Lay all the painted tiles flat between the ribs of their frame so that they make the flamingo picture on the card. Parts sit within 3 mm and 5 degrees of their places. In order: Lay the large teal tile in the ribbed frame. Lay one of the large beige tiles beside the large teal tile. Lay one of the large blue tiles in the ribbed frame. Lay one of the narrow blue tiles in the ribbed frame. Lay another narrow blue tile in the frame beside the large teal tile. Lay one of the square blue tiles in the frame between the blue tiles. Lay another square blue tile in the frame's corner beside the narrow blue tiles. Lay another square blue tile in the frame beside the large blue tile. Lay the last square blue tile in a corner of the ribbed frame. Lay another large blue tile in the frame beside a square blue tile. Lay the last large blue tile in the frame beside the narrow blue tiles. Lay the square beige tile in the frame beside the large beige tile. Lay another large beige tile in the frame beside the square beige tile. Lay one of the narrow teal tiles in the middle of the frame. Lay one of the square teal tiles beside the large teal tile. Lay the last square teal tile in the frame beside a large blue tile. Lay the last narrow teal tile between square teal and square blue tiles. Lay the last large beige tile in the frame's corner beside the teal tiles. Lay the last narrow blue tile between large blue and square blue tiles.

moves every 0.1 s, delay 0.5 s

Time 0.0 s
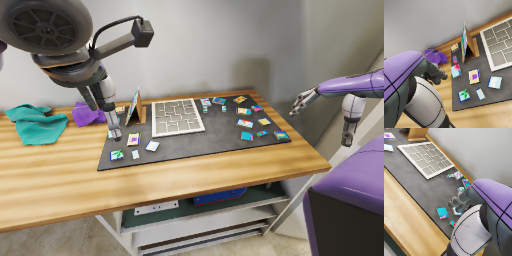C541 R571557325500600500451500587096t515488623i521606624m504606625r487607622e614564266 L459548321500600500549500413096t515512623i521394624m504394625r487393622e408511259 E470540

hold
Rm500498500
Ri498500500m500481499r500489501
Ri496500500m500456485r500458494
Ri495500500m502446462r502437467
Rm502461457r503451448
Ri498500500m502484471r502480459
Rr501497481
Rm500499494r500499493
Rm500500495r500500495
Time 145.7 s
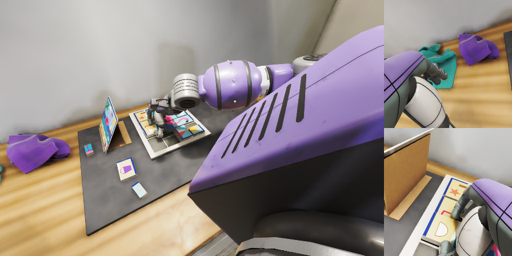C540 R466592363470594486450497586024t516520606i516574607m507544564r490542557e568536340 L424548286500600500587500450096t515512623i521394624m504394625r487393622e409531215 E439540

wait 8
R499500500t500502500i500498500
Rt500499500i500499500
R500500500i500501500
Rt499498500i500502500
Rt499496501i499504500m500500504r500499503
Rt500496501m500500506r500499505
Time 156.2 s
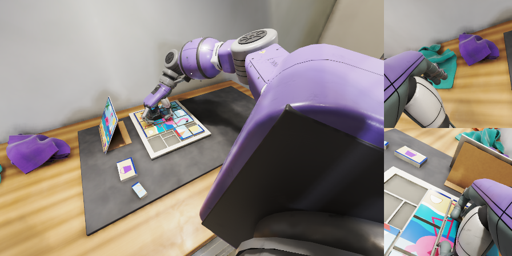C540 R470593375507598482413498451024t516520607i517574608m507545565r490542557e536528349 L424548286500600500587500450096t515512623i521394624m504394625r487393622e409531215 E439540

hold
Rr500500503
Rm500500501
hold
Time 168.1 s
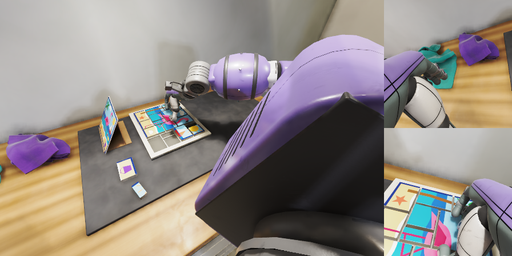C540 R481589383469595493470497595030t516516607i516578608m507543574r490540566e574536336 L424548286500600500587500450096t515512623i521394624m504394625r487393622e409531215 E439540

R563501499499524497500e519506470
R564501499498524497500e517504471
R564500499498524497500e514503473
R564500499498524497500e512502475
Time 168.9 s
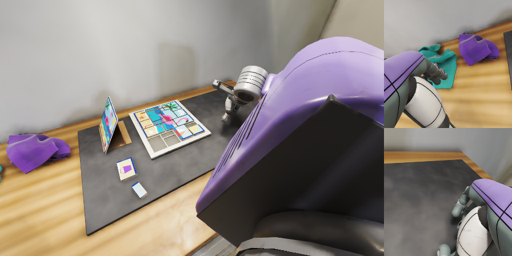C540 R536589382478597512539497592030t516516607i516578608m507543574r490540566e598545308 L424548286500600500587500450096t515512623i521394624m504394625r487393622e409531215 E439540

R556501500498522498500e503500492
R547502500498518499500e501499497
R534504500499513499500
R519507500499507499500
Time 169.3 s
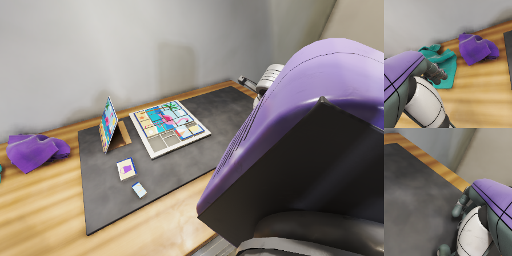C540 R564589382487598516570497572030t516516607i516578608m507543574r490540566e602547298 L424548286500600500587500450096t515512623i521394624m504394625r487393622e409531215 E439540

R508508500500503499500
R502508500
R500506500
R500504500
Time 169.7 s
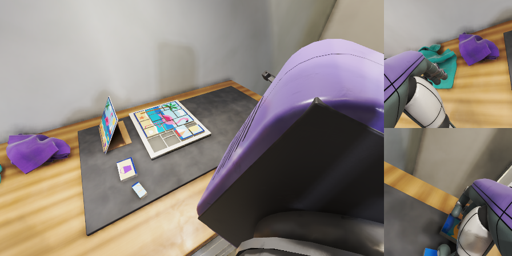C540 R588590381494599516588498547030t516516607i516578608m507543574r490540566e603546294 L424548286500600500587500450096t515512623i521394624m504394625r487393622e409531215 E439540

hold
hold
hold
R500502500499501500500
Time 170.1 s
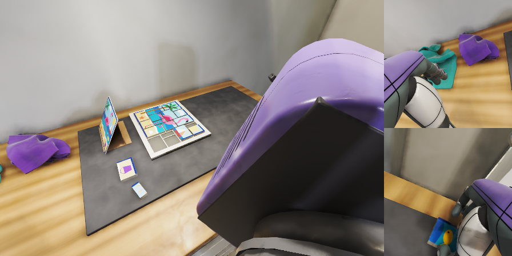C540 R593593381496599516591497541030t516516607i516578608m507543574r490540566e603547293 L424548286500600500587500450096t515512623i521394624m504394625r487393622e409531215 E439540

R501504500
R501505501
R500505500
R500503500
hold
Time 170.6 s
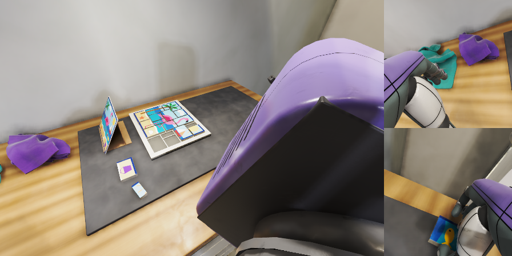C540 R593594381496599516591497541030t516516607i516578608m507543574r490540566e603547293 L424548286500600500587500450096t515512623i521394624m504394625r487393622e409531215 E439540

R500500500
hold
hold
Rt500502499i500498500
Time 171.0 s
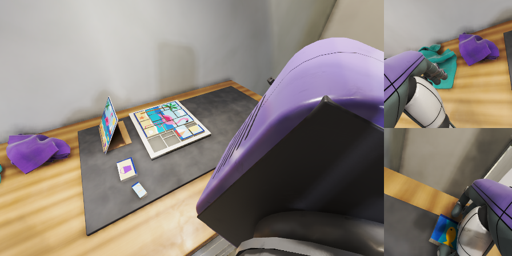C540 R594596381496599515592498540030t516516607i516578608m507543574r490540566e603548294 L424548286500600500587500450096t515512623i521394624m504394625r487393622e409531215 E439540

Rt501508499i501492500
Rt500507500i500497500
Rt500503499i501497499m500500499r500500499
Rt500502499i501496499m500500497r500500497
R500498500
R500494500t500503499i500496499m500500497r500500497
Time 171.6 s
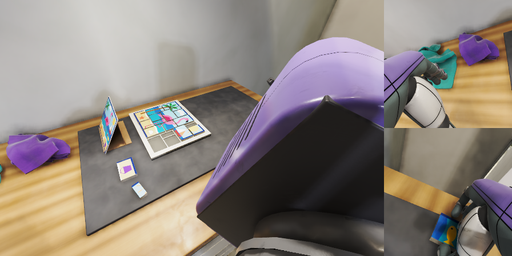C540 R594596381496599515592498540028t516517607i516577608m507543574r490540566e603548294 L424548286500600500587500450096t515512623i521394624m504394625r487393622e409531215 E439540

R498488500500498500500t500504499m500500497r500500497
R496484499500495500500i500496499m500500497
R491485497500488500500m500500497r500500497e504492492
R484487495500480500500e506492485
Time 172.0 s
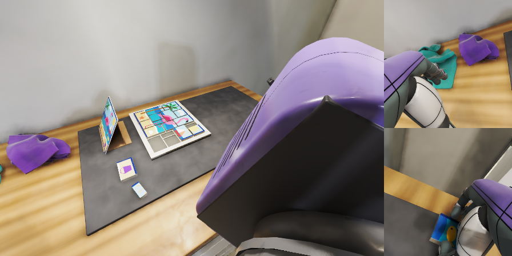C540 R594596381496599515592498540024t516520606i517573608m507543571r490540563e603548294 L424548286500600500587500450096t515512623i521394624m504394625r487393622e409531215 E439540

R477492494500471500500m500500497r500501498e506494481
R472496493501464501500e506497476
R470500492501462501500e505495478
R469500492500461501500m500501499r499501499e504494483
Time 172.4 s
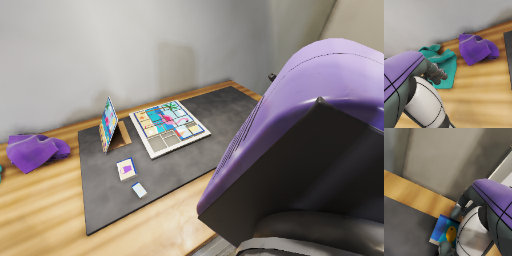C540 R591590380495599515588497548024t516520606i516574608m507543568r490540560e604546292 L424549286500600500587500450096t515512623i521394624m504394625r487393622e409531215 E439540

R469500492500460501500e503492488
R469500492500460501500
R469500491501459501500
R469500492500460501500
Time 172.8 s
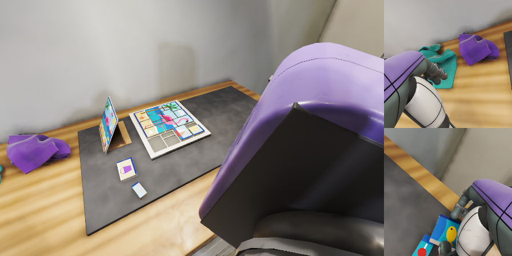C540 R582588378489599512561497579024t516520606i516574608m507543565r490541558e606544285 L424549286500600500587500450096t515512623i521394624m504394625r487393622e409531215 E439540

R469500492500459501500
R469499493500460501500
R468499492500459501500
R468500492500460501500
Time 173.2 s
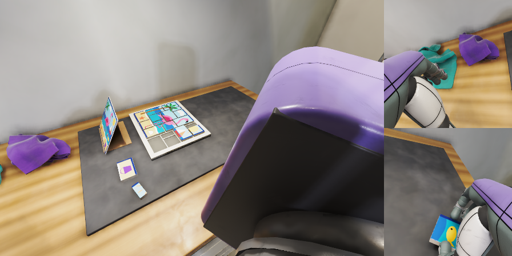C540 R568589374484599503506498600024t516520606i516574608m507544564r489542557e607541280 L423549286500600500587500450096t515512623i521394624m504394625r487393622e409531215 E439540

R468500492500460501500
R468500492499460500500
R469500492499460500500
R469500492500460500500
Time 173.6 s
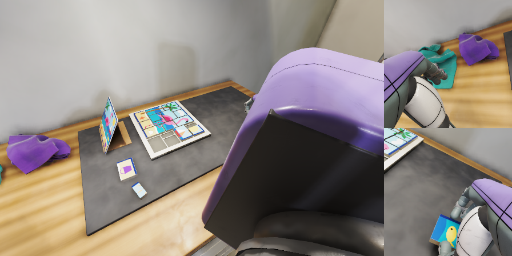C540 R554588370485599494448497586024t516520606i516574608m507544564r489542557e607540285 L423549286500600500587500450096t515512623i521394624m504394625r487393622e409531215 E439540

R469500492500461500500
R469500493500461500500
R468500493500460500500e471489542
R469499492500460500500e468484541
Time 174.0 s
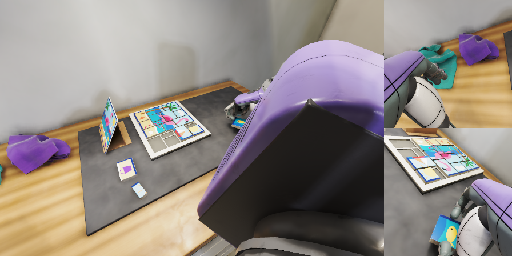C540 R541589367491598485409498542024t516520606i516574608m507544564r489542557e602544298 L423549286500600500587500450096t515512623i521394624m504394625r487393622e409531215 E439540

R469500491499461500500
R468500492499461500500
R469500493500461499500
R469500492500460499500
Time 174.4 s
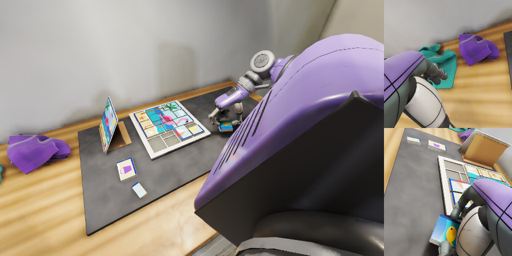C540 R528588363500598483401497483024t516520606i516574608m507544564r489542557e593544316 L423549286500600500587500450096t515512623i521394624m504394625r487393622e409531215 E439540

R468499491500461500500
R468500491500461500500
R469500492500460500500
R469500492500460500500
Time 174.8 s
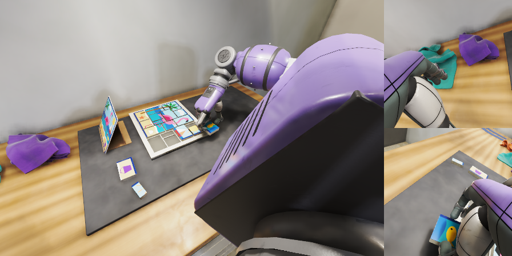C540 R514588360510598485428497431024t516520606i516574608m507544564r489542557e577537333 L424548286500600500587500450096t515512623i521394624m504394625r487393622e409531215 E439540

R469500492501461500500e449491508 Le500501500
R471500492501464500500e454494505
R475501493500470500500e462495502
R482502495500478500500e472495500
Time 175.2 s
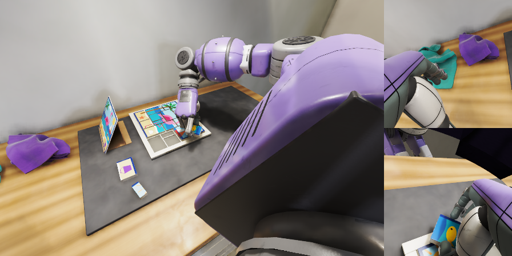C540 R501588357518598493478497402024t516520606i516574608m507544564r489542557e556529345 L424548286500600500587500450096t515512623i521394624m504394625r487393622e409531215 E439540

R490503497500487500500e483496498
R496504499500494500500e491496498
R499504500
R500503500
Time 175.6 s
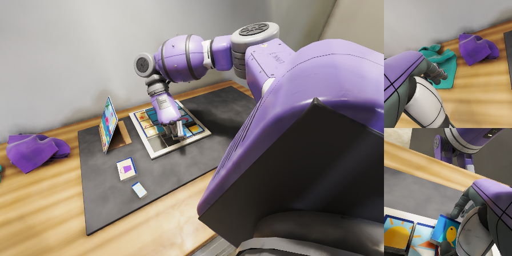C540 R488588354519598505534498406024t516520606i516574608m507544564r489542557e534524349 L424548286500600500587500450096t515512623i521394624m504394625r487393622e409531215 E439540

R500502500
R500501500
hold
hold
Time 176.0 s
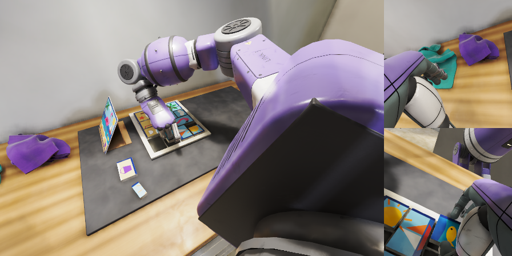C540 R484590353518598508550497413024t516520606i516574608m507544564r489542557e526523349 L424549286500600500587500450096t515512623i521394624m504394625r487393622e409531215 E439540

hold
R500503500501500498500
R499506500502500497500
R498507499503500496500
R499506499503500496500
R500505500
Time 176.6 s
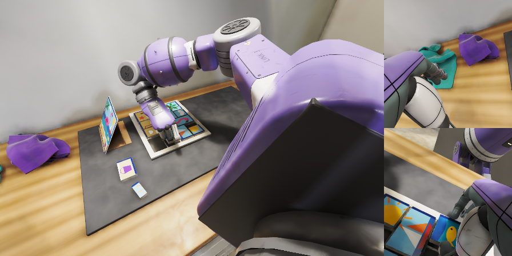C540 R484590353518598507549498413024t516520606i516574608m507544564r489542557e525523349 L424548286500600500587500450096t515512623i521394624m504394625r487393622e409531215 E439540

R500504500
hold
R500501500
hold
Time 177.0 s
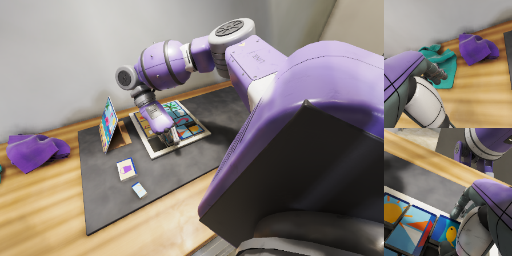C540 R484593353523597510549498413024t516520606i516574608m507544564r489542557e523523349 L424548286500600500587500450096t515512623i521394624m504394625r487393622e409531215 E439540

hold
Rt500502499i500498499
Rt500500499i500499500
Rt500499500i500501500
Rt500498500i500502500
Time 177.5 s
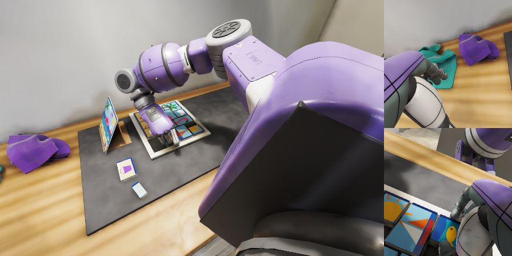C540 R484594353524596511549498413024t516520606i516574608m507544564r489542557e522524349 L424548286500600500587500450096t515512623i521394624m504394625r487393622e409531215 E439540

Rt500497500i500503500
Rt499497501i499503500
Rt499497501i499503500m500500502r500499502
Rm500499506r500499505
Ri500501500
Rm500500505r500499504
Rm500500504r501499503
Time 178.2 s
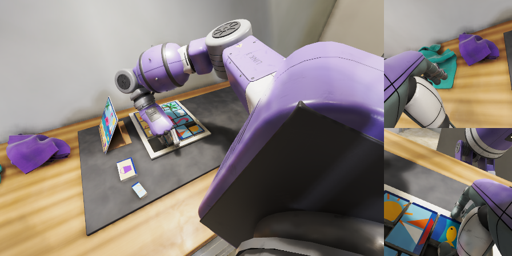C540 R484594353524596511549498413028t517518606i516576608m507544564r489542557e522524349 L424548286500600500587500450096t515512623i521394624m504394625r487393622e409531215 E439540

Rr501499503
R500498500m500500502
R500496501r500500502
R499491501
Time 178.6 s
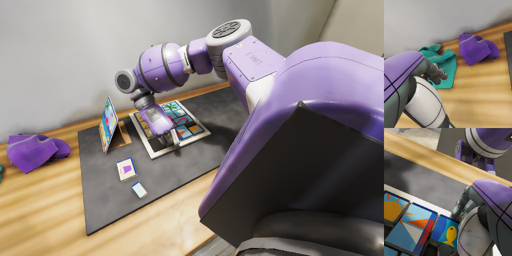C540 R484594353524596511549498413031t516515607i516578608m507543570r489541562e522524349 L424548286500600500587500450096t515512623i521394624m504394625r487393622e409531215 E439540

R499486500
R500482500
R501481500e500488499
R500484500m500500501e500486498
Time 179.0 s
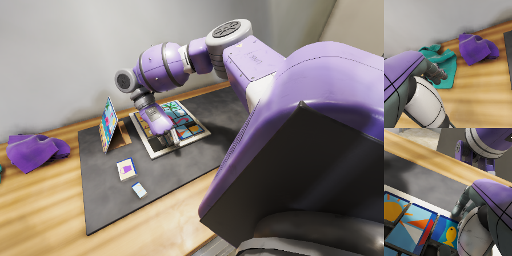C540 R484593353524596511549498413031t516515607i516578608m507543574r490540565e522523349 L424548286500600500587500450096t515512623i521394624m504394625r487393622e409531215 E439540

R499489500e500493499
R500494500
R500497500
hold
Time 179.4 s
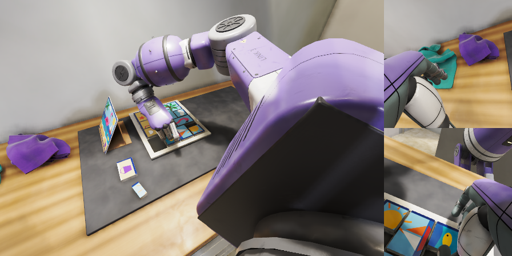C540 R484588353524596511549498413031t516515607i516578608m507543574r490540566e523522349 L424548286500600500587500450096t515512623i521394624m504394625r487393622e409531215 E439540

hold
hold
B499501499
B498505495
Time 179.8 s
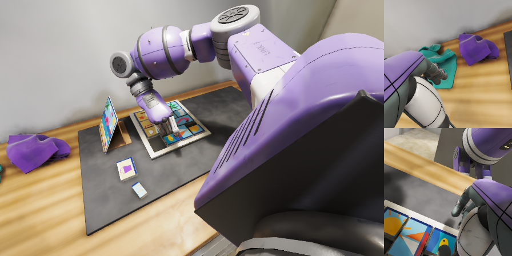C540 R484583353524596511549498413031t516515607i516578608m507543575r490540566e523518348 L424548286500600500587500450096t515512623i521394624m504394625r487393622e409531215 E439540

B496512489
B494519483
B492524479
B490528475
B489531472
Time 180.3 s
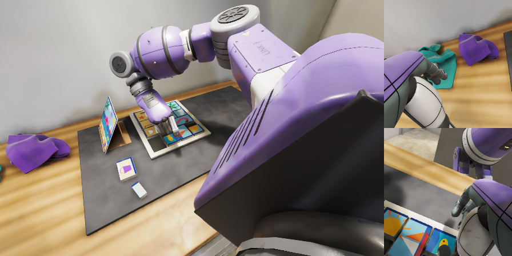C540 R484583353524596511549498413031t516515607i516578608m507543575r490540566e523518348 L424548286500600500587500450096t515512623i521394624m504394625r487393622e409531215 E439540

B489534470
B489536468
B488536468
B489534469
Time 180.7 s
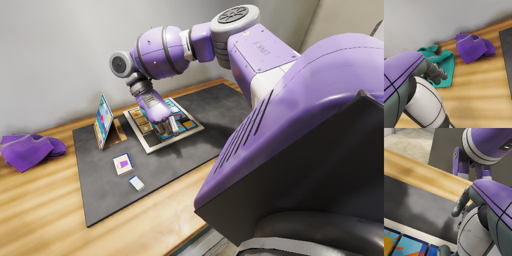C540 R484583353524596511549498413031t516515607i516578608m507543575r490540566e522518350 L424548286500600500587500450096t515512623i521394624m504394625r487393622e409531216 E439540

B489532471
B490529473
B492524478
B494520482
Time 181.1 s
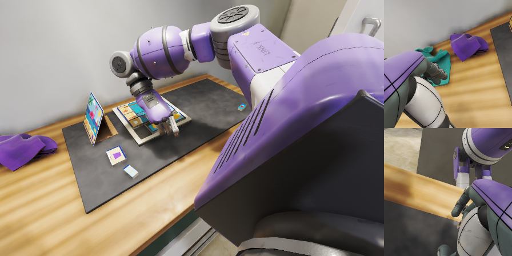C540 R484583353524596511549498413031t516515607i516578608m507543575r490540566e522518350 L424548286500600500587500450096t515512623i521394624m504394625r487393622e409531216 E439540

B496513488
B497507494
hold
hold
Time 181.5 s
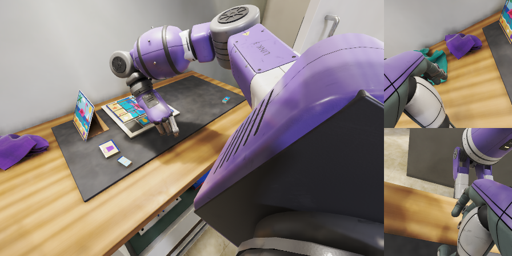C540 R484583353524596511549498413031t516515607i516578608m507543575r490540566e523518348 L424548286500600500587500450096t515512623i521394624m504394625r487393622e409531215 E439540

hold
hold
hold
R502500503500504500500
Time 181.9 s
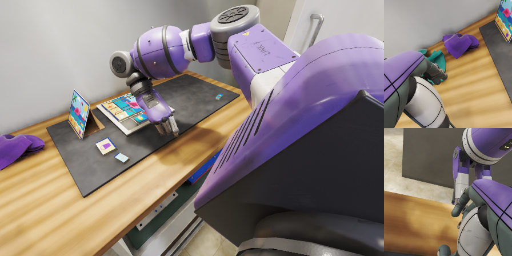C540 R484583353524596511549498413031t516515607i516578608m507543575r490540566e523518348 L424548286500600500587500450096t515512623i521394624m504394625r487393622e409531215 E439540

R504501506500510500500
R507501512500518500500
R511501516500525501500
R514502521500532501500
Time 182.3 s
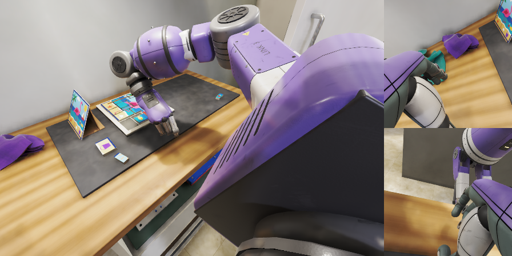C540 R484583353524596511549498413031t516515607i516578608m507543575r490540566e523518348 L424548286500600500587500450096t515512623i521394624m504394625r487393622e409531215 E439540

R515502524499537501500
R516502525500538501500
R516502524501538501500
R517502524501538501500
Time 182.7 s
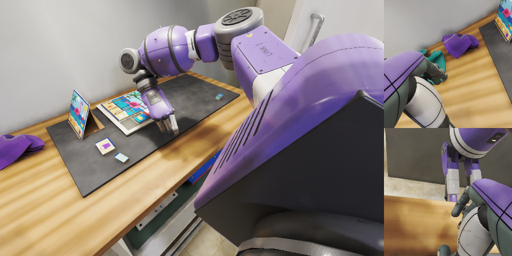C540 R486583356525596506532498405031t516515607i516578608m507543575r490540566e525519348 L424548286500600500587500450096t515512623i521394624m504394625r487393622e409531215 E439540

R517502524500538501500
R516502523501537501500
R516502524501539501500
R516502524501538501500
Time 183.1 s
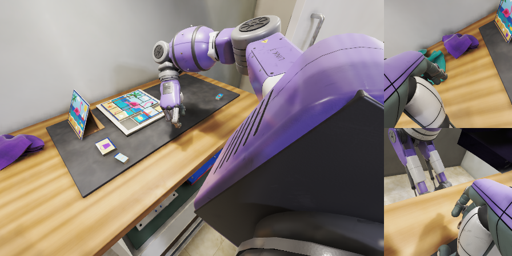C540 R493584366524597493479498402031t516515607i516578608m507543575r490540566e535522349 L424548286500600500587500450096t515512623i521394624m504394625r487393622e409531215 E439540

R516502524501538501500
R516502524501538500500
R516502523502538500500
R516502523502538500500
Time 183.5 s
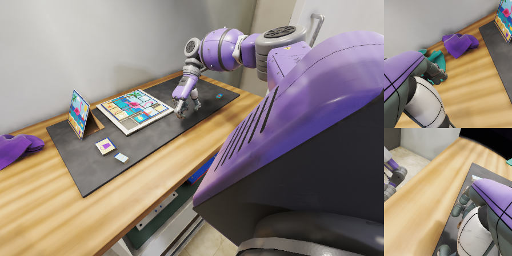C540 R500585377513597481423498436031t516515607i516578608m507543575r490540566e551526346 L424548286500600500587500450096t515512623i521394624m504394625r487393622e409531215 E439540

R516502524501538500500e528517483
R515502524501538500500e524512484
R516502524502539500500e524512482
R516501523502538500500e521508483
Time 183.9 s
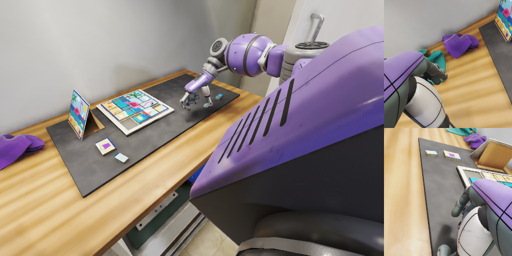C540 R506586386502598478402498480031t516515607i516578608m507543575r490540566e562531343 L424548286500600500587500450096t515512623i521394624m504394625r487393622e409531215 E439540

R516502523501538499500
R515502523500539499500
R514502523501538499500
R515502523501538499500
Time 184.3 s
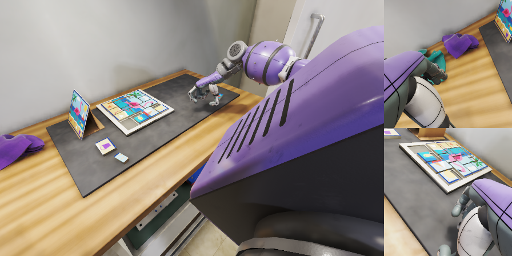C540 R514587398489598483410498543031t516515607i516578608m507543575r490540566e577540333 L424548286500600500587500450096t515512623i521394624m504394625r487393622e409531215 E439540

R515503523501538499500
R515503523500538499500
R515503524500539499500
R515503524500539498500
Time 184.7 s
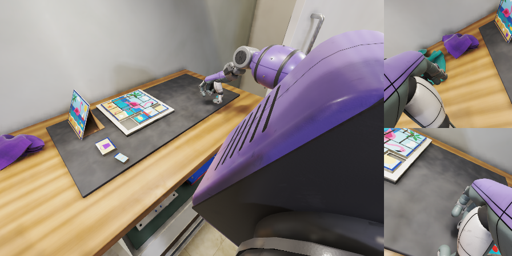C540 R520587407484598491442498581031t516515607i516578608m507543575r490540566e581540330 L424548286500600500587500450096t515512623i521394624m504394625r487393622e409531215 E439540

R514503523500538498500
R513503520500532498500
R511505515500526498500
R507507509500517499500
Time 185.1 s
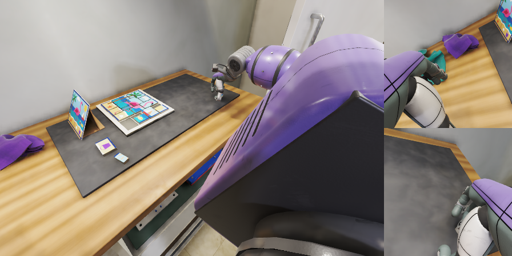C540 R526588417482598501494498600031t516515607i516578608m507543575r490540566e581539330 L424548286500600500587500450096t515512623i521394624m504394625r487393622e409531215 E439540

R503508505500509499500
R501508502
R500507500
R500505500500500500500
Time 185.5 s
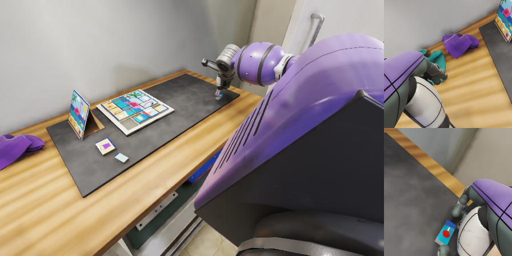C540 R532589426486599509543497590031t516515607i516578608m507543575r490540566e573535336 L424548286500600500587500450096t515512623i521394624m504394625r487393622e409531215 E439540

hold
hold
hold
R500502500
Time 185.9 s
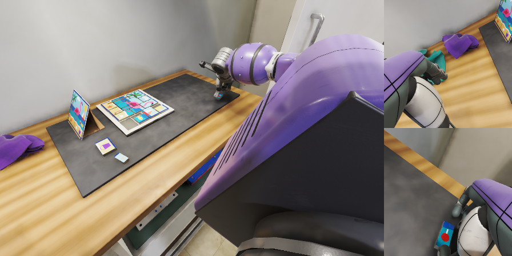C540 R534593428489599511553497584031t516515607i516578608m507543575r490540566e568534340 L424548286500600500587500450096t515512623i521394624m504394625r487393622e409531215 E439540

R500504500
R500506500
R500506500
hold
R500502500
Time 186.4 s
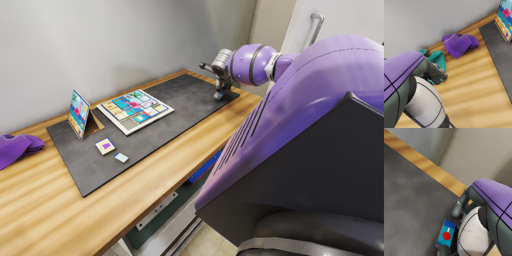C540 R534594429488599511553497584031t516515607i516578608m507543575r490540566e568534340 L424548286500600500587500450096t515512623i521394624m504394625r487393622e409531215 E439540

hold
hold
hold
Rt501505499i501495500
